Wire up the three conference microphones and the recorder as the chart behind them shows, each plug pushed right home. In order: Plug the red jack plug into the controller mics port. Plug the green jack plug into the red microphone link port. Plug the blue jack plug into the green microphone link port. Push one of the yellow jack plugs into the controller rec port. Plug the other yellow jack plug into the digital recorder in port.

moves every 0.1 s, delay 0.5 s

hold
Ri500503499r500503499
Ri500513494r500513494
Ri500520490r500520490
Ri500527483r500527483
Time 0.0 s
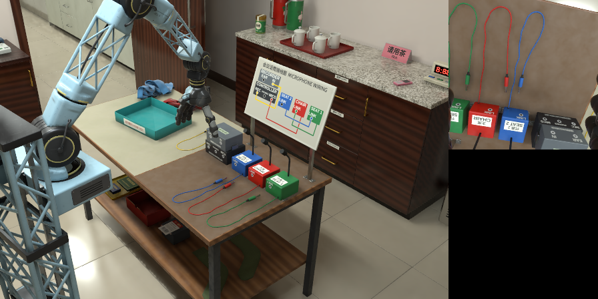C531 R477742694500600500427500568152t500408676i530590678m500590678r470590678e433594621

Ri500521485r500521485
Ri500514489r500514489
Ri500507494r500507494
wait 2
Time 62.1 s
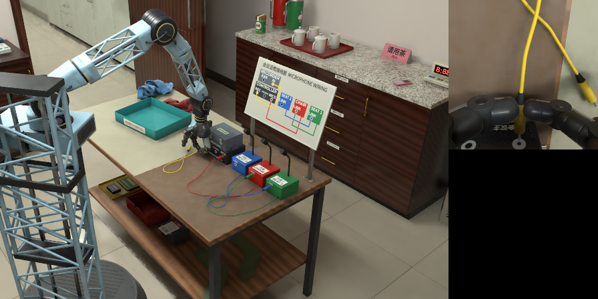C531 R474817772494600507438491578003t500484657i530596676m500510659r470595676e440649722

R505498504501500499500t500516490i500499500
R506498505
R506498505
R507497506
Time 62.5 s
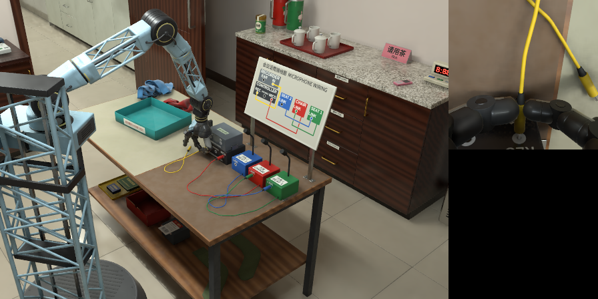C531 R475818773499599511438491578003t500484657i530596676m500510659r470595676e439647722

R508498507
R508498507
Rt500515490m500476482
hold
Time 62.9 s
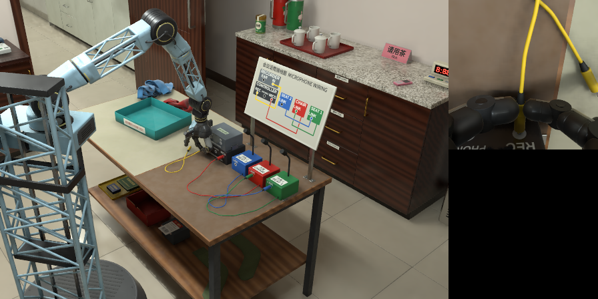C531 R476818774500599512438491578003t500484657i530594676m500510659r470595676e440648722

hold
R504498503t500508496m500487492
R502499502t500500501m500499500
Rt500499500m500501500
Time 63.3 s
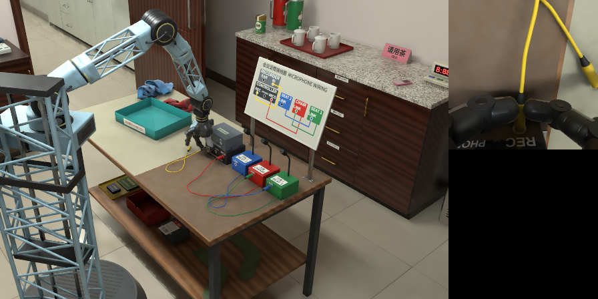C531 R477817775500599512438491578003t500484657i530594676m500510659r470595676e440648722

R500500501
R499501500t500499500m500501500
R498501499t500499500m500501500
R494500496t500495500i500502499m500505500r500502499
R490497492499500501500t500491501i500515492m500511500r500515492
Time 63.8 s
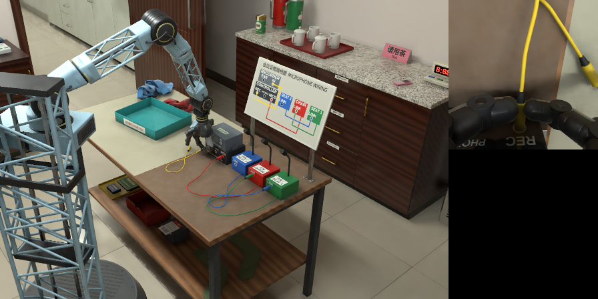C531 R478817775501599512438491578005t500483658i530595676m500511660r470595676e440648722

R486490487498500502500t500490501i500520489r500522487
R484483485497499503500t500496500i500520488m500505500r500522486
R480480484497496504500t500501500i500515489r500514490
R478480487496491504500t500503500i500510492r500508493
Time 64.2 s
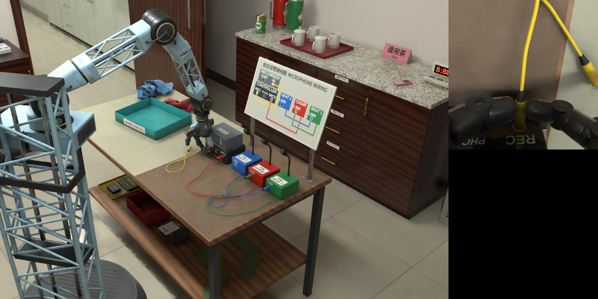C531 R477817774501599512438491578009t500481657i530595676m500513660r470595676e440648722

R479488496497483502500r500505496
R481496506497475500500i500505496r500504497
R481502512498471500500
R480502513498470499500
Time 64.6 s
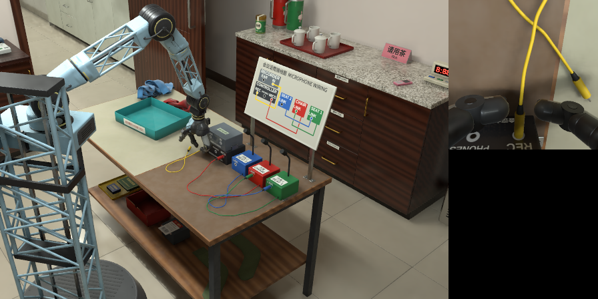C531 R470812769497600509436491577024t500474658i530619662m500521660r470620662e437641719

R478502513499471499500i500502498r500501499
R478501515500471499500
R480502515500471499500
R484502515500471499500i500503497
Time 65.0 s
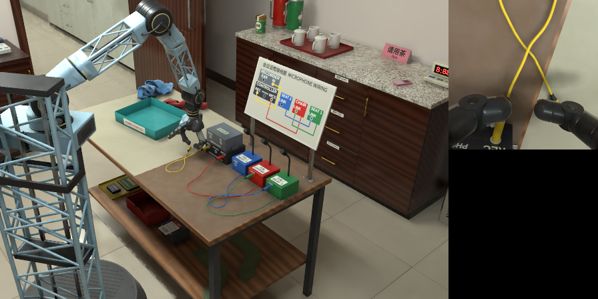C531 R462809770494600504416493554022t500476658i530623659m500521660r470623658e436638720

R489502517499471499500
R497502518499471498500
R508502517500474498500
R516501515501478499500
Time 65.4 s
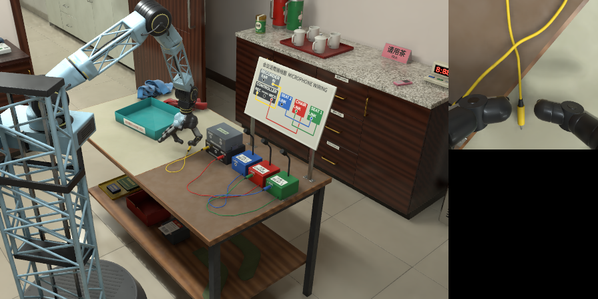C531 R454809775494600501401494516022t500476658i530622659m500521660r470625657e434639723

R518501511500484500500
R516501508500490500500
R509501505500495499500
hold
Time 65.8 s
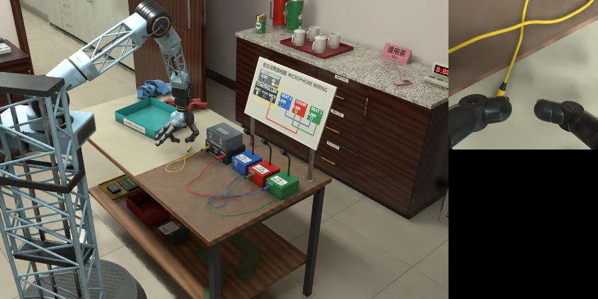C531 R452810782497600499403496476022t500476658i530622659m500521660r470625657e434642726

hold
hold
hold
R499509500t500498500m500502500
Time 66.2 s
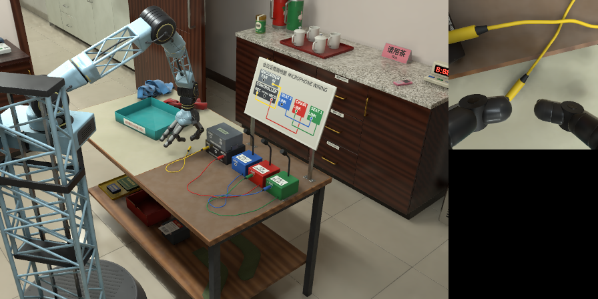C531 R459811786497600498408496460022t500476658i530622659m500521660r470625657e438647724

R498519500501500501500t500497500m500504500
R498527499t500497500
R499526499
R499521500
R499516500
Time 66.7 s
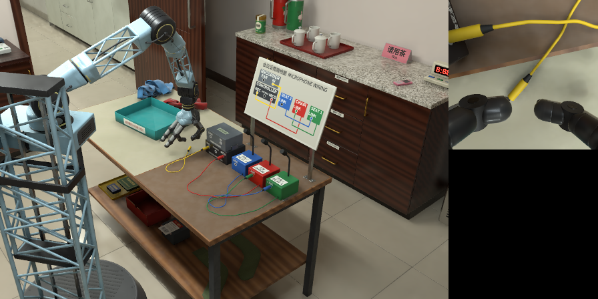C531 R458811786497600498408497460022t500476658i530622659m500521660r470625657e438647724

R500513500
R500511500
R499507500
R500502500
